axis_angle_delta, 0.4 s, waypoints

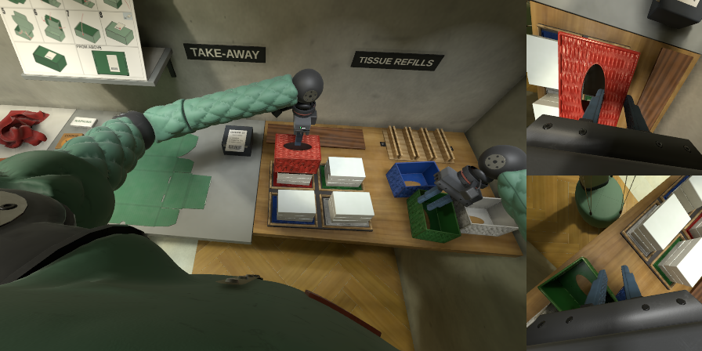R 586 -372 154, -22 36 -91, 26 92 30, 26. L 684 70 203, 0 0 -100, 97 25 0, 36. Base. Camera 130 17 825, 50 16 -85, 30 -95 0

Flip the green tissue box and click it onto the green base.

right position: 1.7 -2.3 -3.0; rotation: -0.58 -0.52 0.63 28.9
left position: 0.0 0.1 -0.1; rotation: -0.19 -0.45 0.87 0.2; gripper: 2.0
base: 0.0 0.0 0.0
